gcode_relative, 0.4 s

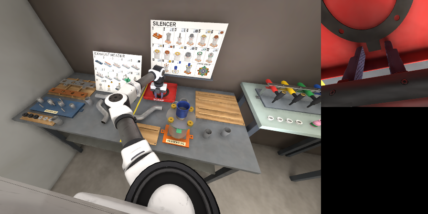R 856 151 18, 0 0 -100, 0 -100 0, 36. Base. Head 11 49. Camera 247 16 610, 65 13 -75, 20 -98 0

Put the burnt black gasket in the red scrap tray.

G91 G1 X0.0 Y0.4 Z33.8
